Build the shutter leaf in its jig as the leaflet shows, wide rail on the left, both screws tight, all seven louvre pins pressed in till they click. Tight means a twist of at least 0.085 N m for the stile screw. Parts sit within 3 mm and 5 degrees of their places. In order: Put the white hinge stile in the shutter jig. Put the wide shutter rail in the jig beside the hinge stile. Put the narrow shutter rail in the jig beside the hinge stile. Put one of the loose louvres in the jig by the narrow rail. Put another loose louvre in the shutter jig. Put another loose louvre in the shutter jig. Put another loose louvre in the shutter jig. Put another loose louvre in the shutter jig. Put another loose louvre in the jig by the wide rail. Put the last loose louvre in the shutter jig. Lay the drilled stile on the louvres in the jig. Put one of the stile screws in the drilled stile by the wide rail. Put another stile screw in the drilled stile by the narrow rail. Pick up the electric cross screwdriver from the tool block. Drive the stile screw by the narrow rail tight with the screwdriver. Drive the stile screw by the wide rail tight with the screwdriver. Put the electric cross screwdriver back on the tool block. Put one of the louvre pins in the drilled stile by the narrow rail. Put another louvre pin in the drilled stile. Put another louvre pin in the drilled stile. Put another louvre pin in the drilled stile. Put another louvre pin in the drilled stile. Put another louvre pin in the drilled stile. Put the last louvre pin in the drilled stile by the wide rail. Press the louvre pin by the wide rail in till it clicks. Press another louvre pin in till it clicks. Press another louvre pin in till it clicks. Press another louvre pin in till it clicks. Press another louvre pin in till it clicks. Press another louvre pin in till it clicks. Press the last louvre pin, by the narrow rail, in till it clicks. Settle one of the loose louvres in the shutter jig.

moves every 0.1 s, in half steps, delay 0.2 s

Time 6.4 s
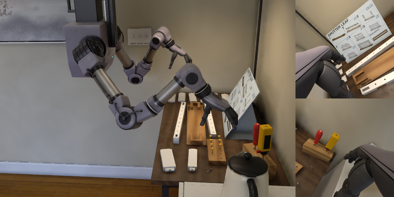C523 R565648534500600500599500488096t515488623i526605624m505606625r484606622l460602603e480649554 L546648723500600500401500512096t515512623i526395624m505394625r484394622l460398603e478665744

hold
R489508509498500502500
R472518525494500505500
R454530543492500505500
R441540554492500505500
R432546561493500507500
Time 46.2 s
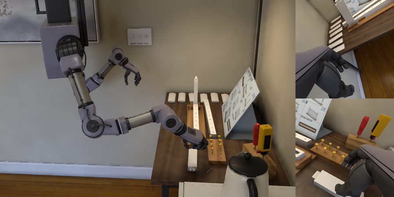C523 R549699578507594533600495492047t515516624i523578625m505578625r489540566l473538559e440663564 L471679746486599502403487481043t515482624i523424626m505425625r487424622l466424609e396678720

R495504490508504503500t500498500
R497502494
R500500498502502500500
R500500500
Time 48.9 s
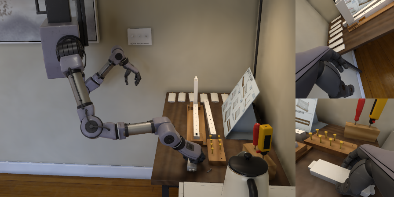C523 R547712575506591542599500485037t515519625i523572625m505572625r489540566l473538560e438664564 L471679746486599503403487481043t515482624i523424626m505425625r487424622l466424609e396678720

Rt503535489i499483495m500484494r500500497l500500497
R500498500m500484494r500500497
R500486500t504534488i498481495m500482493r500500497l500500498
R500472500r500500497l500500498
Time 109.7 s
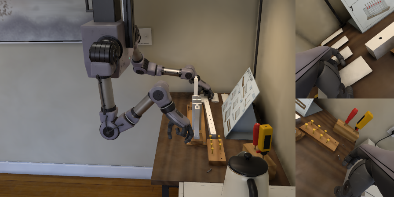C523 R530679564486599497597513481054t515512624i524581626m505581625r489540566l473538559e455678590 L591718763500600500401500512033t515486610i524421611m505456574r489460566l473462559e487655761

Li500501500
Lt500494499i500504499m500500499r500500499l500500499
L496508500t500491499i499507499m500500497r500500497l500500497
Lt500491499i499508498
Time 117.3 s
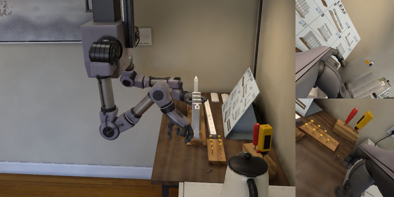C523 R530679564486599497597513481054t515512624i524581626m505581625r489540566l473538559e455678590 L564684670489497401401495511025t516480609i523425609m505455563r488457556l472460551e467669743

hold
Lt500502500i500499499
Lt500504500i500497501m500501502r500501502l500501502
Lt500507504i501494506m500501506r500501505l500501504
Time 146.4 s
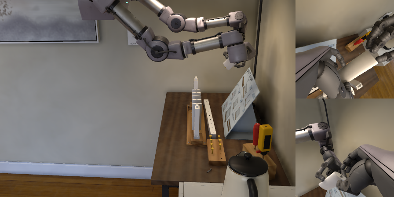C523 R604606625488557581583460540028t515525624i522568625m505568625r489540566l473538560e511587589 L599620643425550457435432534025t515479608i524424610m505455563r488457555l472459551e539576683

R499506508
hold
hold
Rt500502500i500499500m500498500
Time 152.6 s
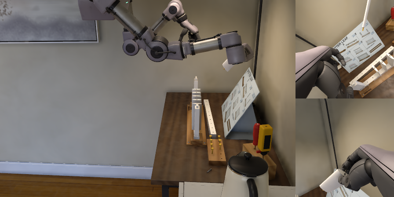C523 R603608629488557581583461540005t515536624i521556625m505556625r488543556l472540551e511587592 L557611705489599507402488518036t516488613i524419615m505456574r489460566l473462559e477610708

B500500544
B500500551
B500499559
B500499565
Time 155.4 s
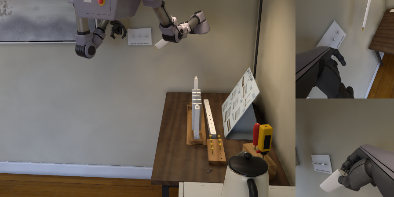C523 R541608775422557525501461592005t515536624i521556625m505556625r488543556l472540551e532587676 L452611768489599493440488421036t516488613i524419615m505456574r489460566l473462559e414610698

R561530472469520507500
R571536465461526510500
R576538460457530510500
R576540460455534513500
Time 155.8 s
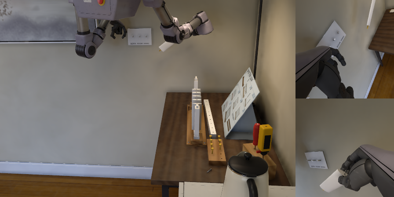C523 R549612771422558524511475596005t515536624i521556625m505556625r488543556l472540551e535588674 L452611768489599493440488421036t516488613i524419615m505456574r489460566l473462559e414610698

R574540460455536515500
R572540459455538515500
R568538459457540512500
R566536459457542512500
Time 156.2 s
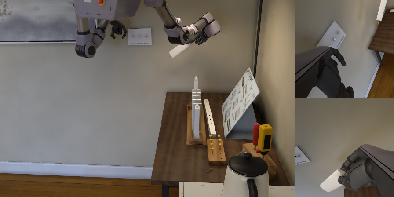C523 R565620763422558524535508593005t515536624i521556625m505556625r488543556l472540551e540589669 L452611768489599493440488421036t516488613i524419615m505456574r489460566l473462559e414610698

R562532458459544512500
R560530458461544512500
R554530456461544510500
R552526455461546508500
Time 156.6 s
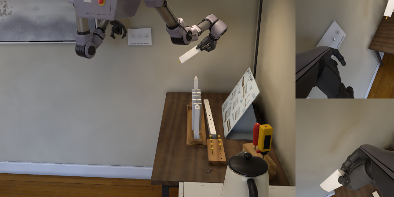C523 R580628754424559529558539571005t515536624i521556625m505556625r488543556l472540551e543589666 L452610768489599493440488421036t516488613i524419615m505456574r489460566l473462559e414610698

R546524455462546506500
R542526454462546504500
R533524452462546502500
R527524451460546502500
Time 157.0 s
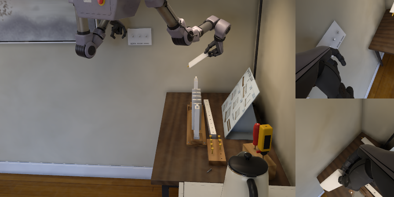C523 R591634745431563536573559535005t515536624i521556625m505556625r488543556l472540551e544590664 L452611768489599493440488421036t516488613i524419615m505456574r489460566l473462559e414610698

R517524452460548500500
R511524453462548498500t501519493
R503526451461546496500
R497526450461546496500
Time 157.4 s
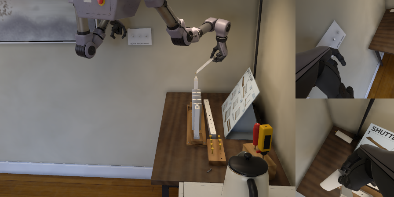C523 R598639735444573539576564491005t515536624i521556625m505556625r488543556l472540551e543590665 L452611768489599493440488421036t516488613i524419615m505456574r489460566l473462559e414610698

R487524455461546494500
R480524456461546490500
R474520460463544488500
R468520461462546486500
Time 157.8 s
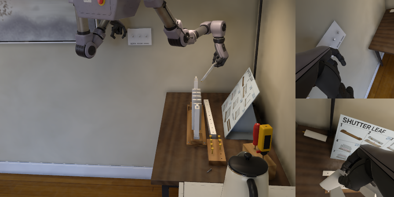C523 R599645724459585534568553449005t515536624i521556625m505556625r488543556l472540551e538591667 L452611768489599493440488421036t516488613i524419615m505456574r489460566l473462559e414610698

R460518466464548485500
R451520471468548485500
R443522476470550483500
R436524480472550483500
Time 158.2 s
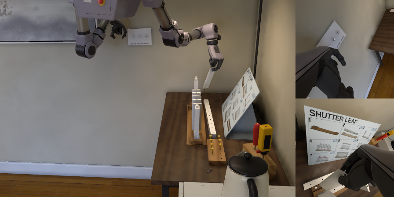C523 R593649715478595520549529418005t515536624i521556625m505556625r488543556l472540551e532592670 L452611768489599493440488421036t516488613i524419615m505456574r489460566l473462559e414610698

R435526490479550486500
R431530495483550490500
R438530498487544493500
R448528501491536495500
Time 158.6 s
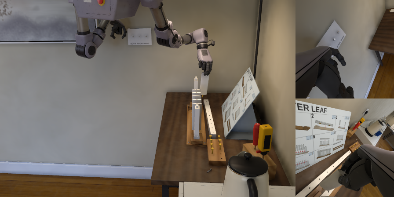C523 R581655710495600506517507402005t515536624i521556625m505556625r488543556l472540551e524592674 L452611768489599493440488421036t516488613i524419615m505456574r489460566l473462559e414610698

R466526501496524496500
R480522500498514498500
R492516501
R500510502
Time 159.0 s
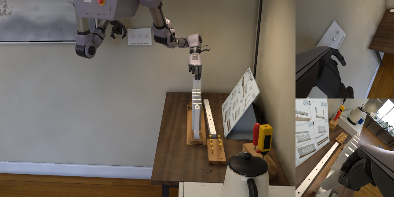C523 R570661710500600500491500400005t515536624i521556625m505556625r488543556l472540551e522590678 L452610768489599493440488421036t516488613i524419615m505456574r489460566l473462559e414610698

hold
R502502498
hold
hold
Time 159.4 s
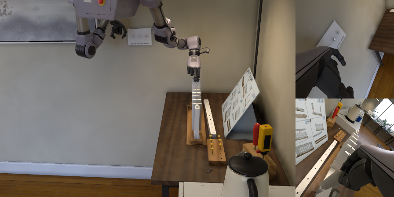C523 R569663710500600500488500401005t515536624i521556625m505556625r488543556l472540551e522589679 L452611768489599493440488421036t516488613i524419615m505456574r489460566l473462559e414610698

hold
R498502502498498500500
R498504502496494502500
R498502502496494502500
R498502500498494500500
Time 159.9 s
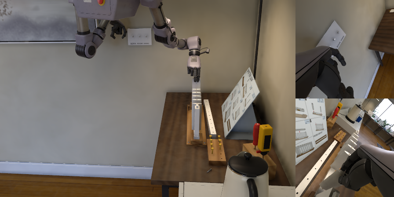C523 R569664710500600499489499401005t515536624i521556625m505556625r488543556l472540551e522589679 L452611768489599493440488421036t516488613i524419615m505456574r489460566l473462559e414610698

R498504500
R498508500
hold
hold
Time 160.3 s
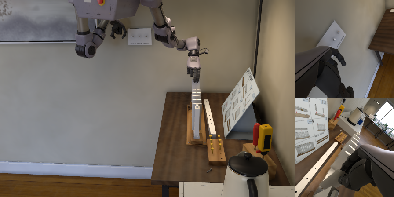C523 R569664710499600498493498400005t515536624i521556625m505556625r488543556l472540551e522588680 L452611768489599493440488421036t516488613i524419615m505456574r489460566l473462559e414610698

hold
R502500498
R502502498
R502504500498502500500
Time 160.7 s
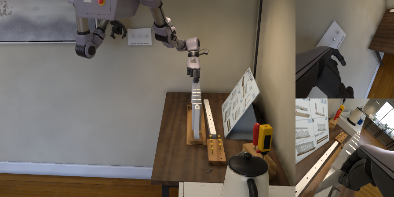C523 R569665710500600498493498400005t515536624i521556625m505556625r488543556l472540551e523588680 L452611768489599493440488421036t516488613i524419615m505456574r489460566l473462559e414610698

R500504500
R500506500
R500510498
R500510500
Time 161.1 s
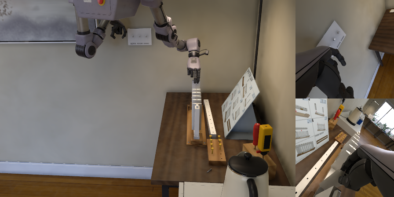C523 R569666710500600497492497400005t515536624i521556625m505556625r488543556l472540551e524587681 L452610768489599493440488421036t516488613i524419615m505456574r489460566l473462559e414610698

R500510500
R500512500
R500512500
R500508500
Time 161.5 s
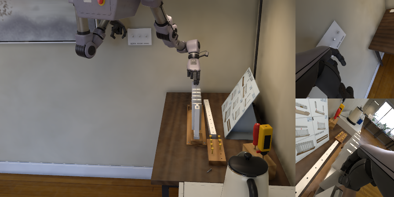C523 R569668710499600497492497400005t515536624i521556625m505556625r488543556l472540551e525586682 L452611768489599493440488421036t516488613i524419615m505456574r489460566l473462559e414610698

hold
hold
hold
hold
Rt502515495i499492497m500492496 L498500516501512506500
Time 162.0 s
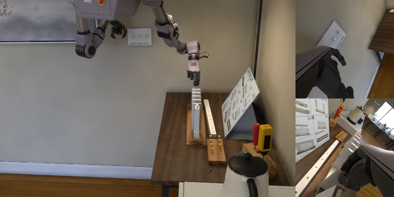C523 R569670710499600497492497400005t515536624i521556625m505556625r488543556l472540551e526584683 L452611768489599493440488421036t516488613i524419615m505456574r489460566l473462559e414610698

Rt501505499i500497499m500497499 L494498537501526512500
Rt500499500i500501500m500501500 L491484555503536514500
L492468561505544514500
Ri500501500m500501500 L480452558510550515500
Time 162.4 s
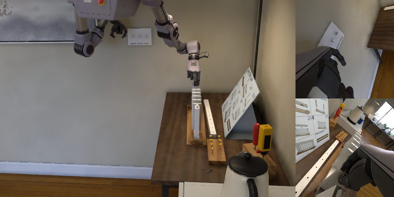C523 R569670710499600497492497400007t515535624i521557625m505556625r488543556l472540551e526585683 L451610773482598495431484429036t516488613i524419615m505456574r489460566l473462559e410609704

Rt500500499i500501500m500501500 L457446553514550519500
Rt500498500i500503500m500503500 L423464532511538529500
R500498500t500496500i500503500m500504500 L397490514508522539500
R502480500i500503500r500500501l500500501 L388506505504510544500
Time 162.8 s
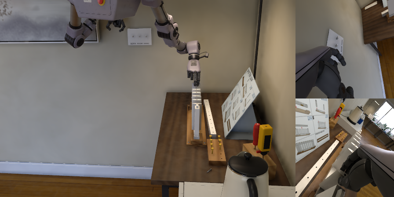C523 R569670710499600497492497400010t515533624i521558625m505558626r488543556l472540551e526585683 L444600786470595511414478455036t516488613i524419615m505456574r489460566l473462559e393600727

R502460502500498500500t500499500i500502500m500503500r500499505l500499504 L396508504504502542500
R514446501502488502500i500502500r500497506 L412506505504500536500
R530442497504476504500r500498507l500499504 L432506505503498530500
R546448495507462505500r500499505l500499504 L462502504
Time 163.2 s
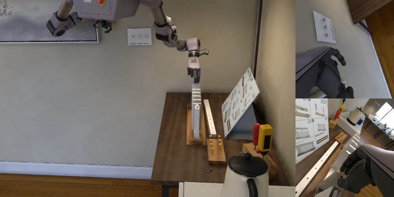C523 R570664710499600497494497400017t515530624i522562625m505562626r488542559l472539553e524587681 L420600787444581517421454459036t516488613i524419615m505456574r489460566l473462559e368584733

R558456492507452507500r500500504l500499504 L488502499501500506500
R553464491507446509500l500499503
R555462484507442509500l500499502
R540464480507442509500
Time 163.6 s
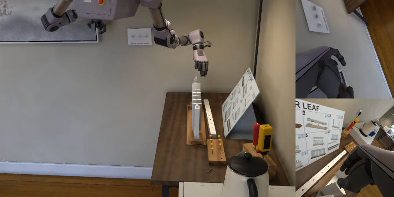C523 R579653710494600502523503403017t515531624i522563625m505563626r489540565l473538558e522592675 L413601788435574518427446459036t516488613i524419615m505456574r489460566l473462559e360577733

R532462477507442507500
R525460471507440505500
R517460470505442506500
R509460469505440506500
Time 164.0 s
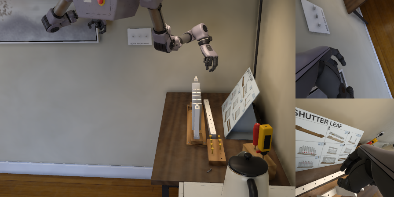C523 R588645705487599503561510421017t515531624i522563625m505563626r489540566l473537559e521598667 L413601788435574518427446459036t516488613i524419615m505456574r489460566l473462559e361578733

R503460468505440506500
R495460468505440506500
R489460469503442506500
R485460471502442504500
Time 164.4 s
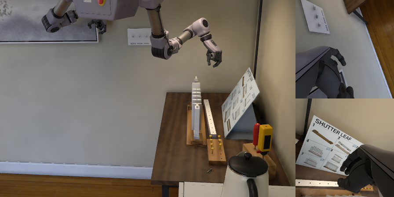C523 R589636698483599500588515455017t515531624i522563625m505563626r489540566l473537559e518603656 L413601788435574518427446459036t516488613i524419615m505456574r489460566l473462559e361578733

R479460472504440502500
R473462475504442502500
R469464475502442502500
R467464475502442500500
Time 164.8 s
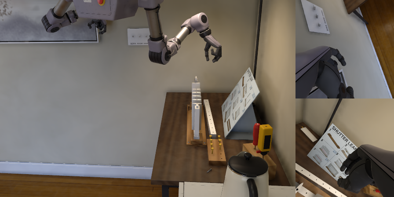C523 R585628692482598495598518497017t515531624i522563625m505563626r489540566l473537559e514607646 L413601788435574518427446459036t516488613i524419615m505456574r489460566l473462559e361578733

R461464476504440500500
R458464478504440498500
R458464480502442498500
R458468480502446498500
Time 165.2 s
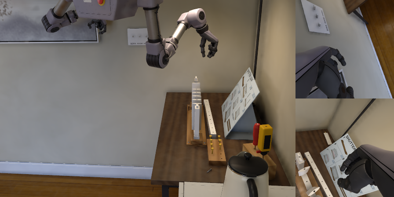C523 R578620687487599490590516539017t515531624i522563625m505563626r489540566l473537559e511609637 L413601788435574518427446459036t516488613i524419615m505456574r489460566l473462559e361578733

R460472482502450498500
R464476483502458498500
R471480489502466498500
R483488494500482498500
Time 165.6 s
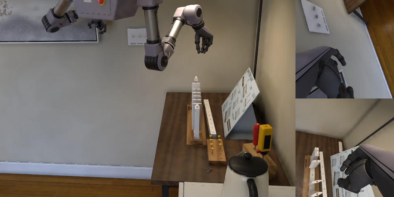C523 R569613682494599487569513571017t515531624i522563625m505563626r489540566l473537559e509610628 L413601788435574518427446459036t516488613i524419615m505456574r489460566l473462559e361578733

R496496498500494500500
hold
hold
hold
